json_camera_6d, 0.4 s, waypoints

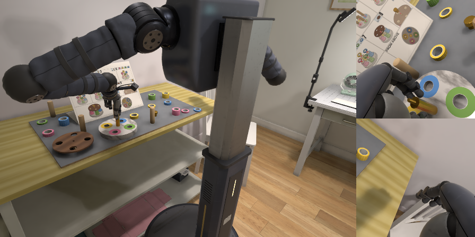R 255 -328 1313, -4 89 45, -64 -37 67, 96, tips 15 -12 123, 21 106 124, 4 106 125, -13 107 122, -28 104 102. L -284 -17 1013, -6 88 47, 17 47 -87, 22, tips 15 -29 124, 24 -65 125, 6 -65 125, -10 -42 65, -22 -40 58. Base. Camera 550, 4 -89 -45
{"right": {"position": [0.255, -0.328, 1.313], "rotation": [-0.768, 0.259, -0.585, -0.638, -0.372, 0.674], "gripper": 0.096, "thumb": [0.015, -0.012, 0.123], "index": [0.021, 0.106, 0.124], "middle": [0.004, 0.106, 0.125], "ring": [-0.013, 0.107, 0.122], "little": [-0.028, 0.104, 0.102]}, "left": {"position": [-0.284, -0.017, 1.013], "rotation": [0.984, -0.028, 0.178, 0.171, 0.471, -0.865], "gripper": 0.022, "thumb": [0.015, -0.029, 0.124], "index": [0.024, -0.065, 0.125], "middle": [0.006, -0.065, 0.125], "ring": [-0.010, -0.042, 0.065], "little": [-0.022, -0.040, 0.058]}, "base": [0.000, 0.000, 0.000]}

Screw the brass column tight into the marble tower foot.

{"right": {"position": [0.255, -0.328, 1.314], "rotation": [-0.768, 0.259, -0.585, -0.638, -0.372, 0.674], "gripper": 0.096, "thumb": [0.015, -0.012, 0.123], "index": [0.021, 0.106, 0.124], "middle": [0.004, 0.106, 0.125], "ring": [-0.013, 0.107, 0.122], "little": [-0.028, 0.104, 0.102]}, "left": {"position": [-0.284, -0.017, 1.014], "rotation": [0.538, -0.364, 0.761, 0.841, 0.301, -0.450], "gripper": 0.016, "thumb": [0.015, -0.033, 0.124], "index": [0.024, -0.061, 0.125], "middle": [0.006, -0.062, 0.125], "ring": [-0.010, -0.041, 0.066], "little": [-0.021, -0.040, 0.060]}, "base": [0.000, 0.000, 0.000]}
